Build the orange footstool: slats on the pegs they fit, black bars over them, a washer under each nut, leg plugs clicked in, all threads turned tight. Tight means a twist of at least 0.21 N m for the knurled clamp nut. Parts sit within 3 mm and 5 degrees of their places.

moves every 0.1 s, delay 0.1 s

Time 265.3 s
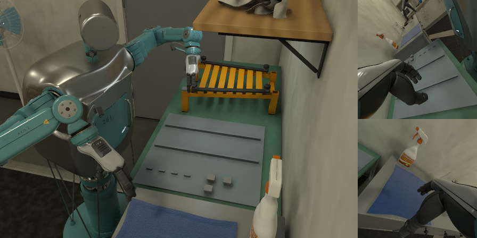C534 R457645396500600500580500439096t515488623i521606624m504606625e374619380 L512664551500600501488499599038t515480625i524427625m507427625e474630631

L510513446499482500500
L509513445499483499500
L508513445499483499500
L507513445499482499500e552484454
L507513445499482499500
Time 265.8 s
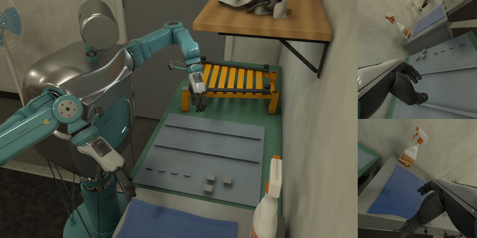C534 R457645396500600500580500439096t515488623i521606624m504606625e374619380 L517671522499600501457499590038t515480625i524427625m507427625e501621613

L506512445499482499500
L505513445499482499500
L505513445499482499500e532499430
L505514445500482499500e524500427
L505514445500482499500e516504426
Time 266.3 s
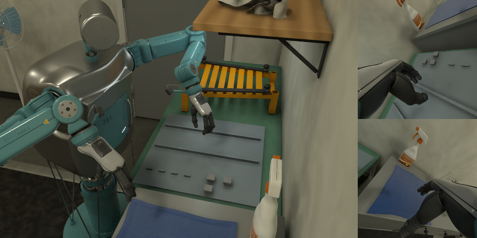C534 R457645396500600500580500439096t515488623i521606624m504606625e374619380 L520678493499600500430499571038t515480625i524427625m507427625e521619577

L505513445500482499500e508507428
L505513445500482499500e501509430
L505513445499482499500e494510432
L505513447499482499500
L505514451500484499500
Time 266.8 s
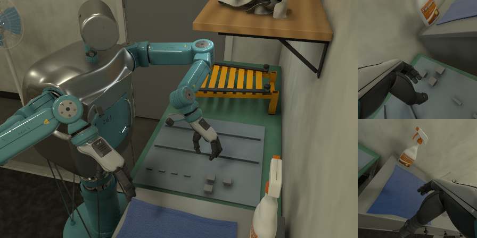C534 R457645396500600500580500439096t515488623i521606624m504606625e374619380 L522685463499600500410499544038t515480625i524427625m507427625e521624541

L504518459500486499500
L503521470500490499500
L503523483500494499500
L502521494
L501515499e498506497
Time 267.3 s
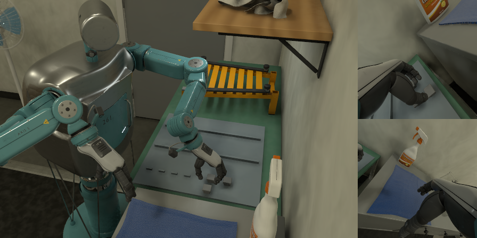C534 R457645396500600500580500439096t515488623i521606624m504606625e374619380 L523695447500600500404500526038t515480625i524427625m507427625e514632524

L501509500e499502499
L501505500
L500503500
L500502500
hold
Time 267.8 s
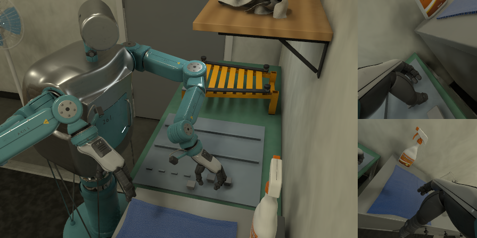C534 R457645396500600500580500439096t515488623i521606624m504606625e374619380 L523698447500600500404500527038t515480625i524427625m507427625e513633524

hold
hold
L497495501
L493491503
L487493505
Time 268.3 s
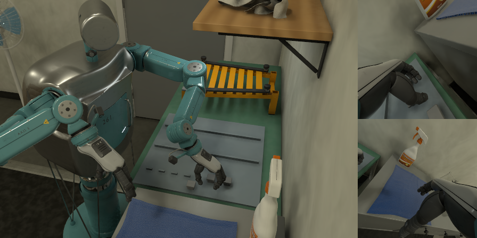C534 R457645396500600500580500439096t515488623i521606624m504606625e374619380 L522697447500600500404500527038t515480625i524427625m507427625e514632524

L480498507
L476500508
L476500508500501500500e500498499
L480502506e500498499
L486504504
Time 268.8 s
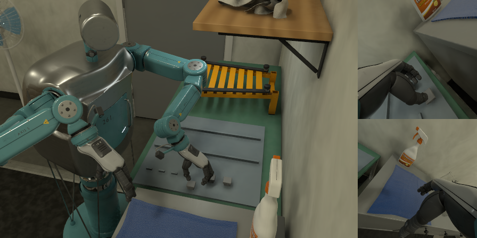C534 R457645396500600500580500439096t515488623i521606624m504606625e374619380 L512696451501600500404501527038t515480625i524427625m507427625e514632524

L492505502
L497504501
L500503501
L500503500
hold
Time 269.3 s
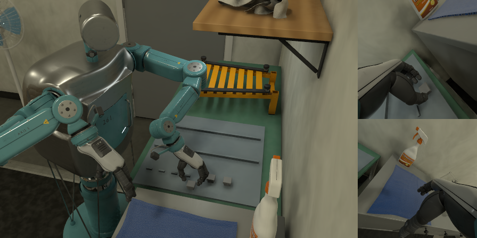C534 R457645396500600500580500439096t515488623i521606624m504606625e374620380 L509698452500600500404500527038t515480625i524427625m507427625e514633524

hold
hold
L500506500
L500512500500499500500
L499511500
L500506500
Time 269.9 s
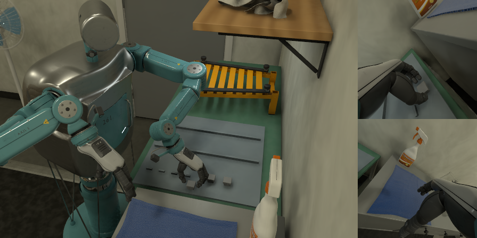C534 R457645396500600500580500439096t515488623i521606624m504606625e374620380 L509702451500600500404500527038t515480625i524427625m507427625e513635523

L500503500
hold
hold
Lt500496500i500502500m500503500
Lt500494500i500504500m500505500
Lm500505500
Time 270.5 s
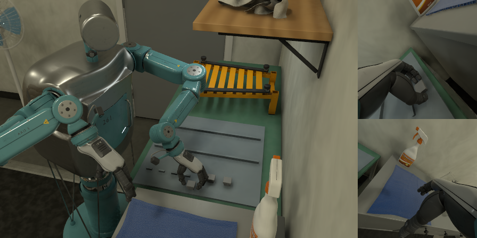C534 R457645396500600500580500439096t515488623i521606624m504606625e374620380 L508703451500600500404500527035t515478625i524428625m507428625e513636523

Lt500495500i500504500m500505500
L500501500t500495500i500504500m500505500
Lt500500499i500504500m500501500
Lt501494499i500501500m500503499
Lt502482495i499506498m499508497
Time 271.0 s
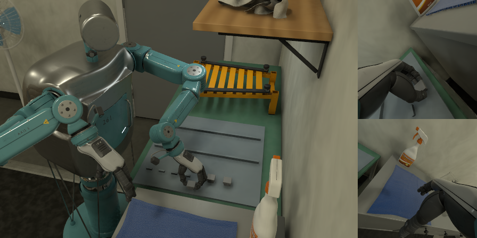C534 R457645396500600500580500439096t515488623i521606624m504606625e374620380 L509703451500600500404500527028t515475625i524432625m507432626e513636523

Lt503471491i499511497m499513495
Lt503470489i498513496m499514494
Li498514496m500515494
Li498515496
hold
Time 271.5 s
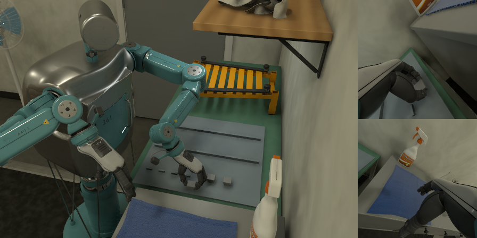C534 R457645396500600500580500439096t515488623i521606624m504606625e374620380 L508703451500600500404500527024t516472624i523432625m507433625e513636523

hold
hold
L500491500
L501480501
L502471507e505481507
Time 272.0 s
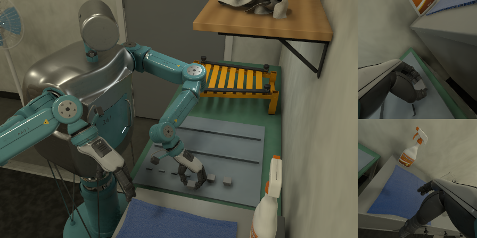C534 R457645396500600500580500439096t515488623i521606624m504606625e374620380 L508700451500600500404500527024t516472624i523432625m507433625e514634524

L504468514e508478514
L508473526e513481525
L511480537e516486536
L514484546e516488545
L515485550e513488550
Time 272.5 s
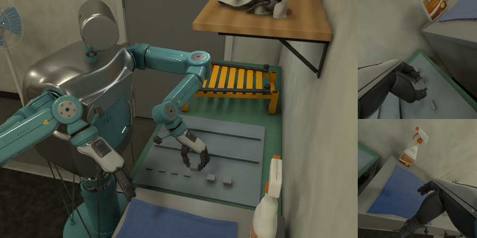C534 R457645396500600500580500439096t515488623i521606624m504606625e374620380 L512687465500600499404501527024t516472624i523433625m507433625e520624539

L515486551e510489553
L515486551e506490556
L516486551e501491558
L515486552e496491560
L515486552e491494562
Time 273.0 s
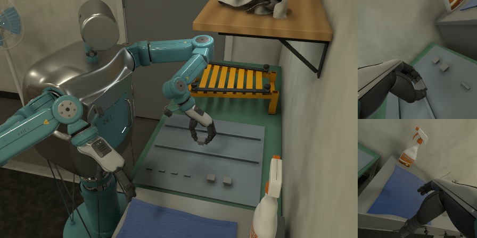C534 R457644396500600500580500439096t515488623i521606624m504606625e374619380 L521679492500600499404501527024t516472624i523433625m507433625e522619570

L515486551e485496561
L516486551e479498562
L515486551e473500559
L515486551e468504556
L514485552e462505554
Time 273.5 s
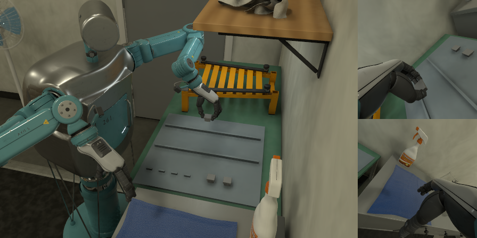C534 R457644396500600500580500439096t515488623i521606624m504606625e374620380 L529671520500600500404500527024t516472624i523433625m507433625e510619603

L512486552
L510486552500498500500
L507486553501493500500
L505486552501489500500
L503488550501485500500
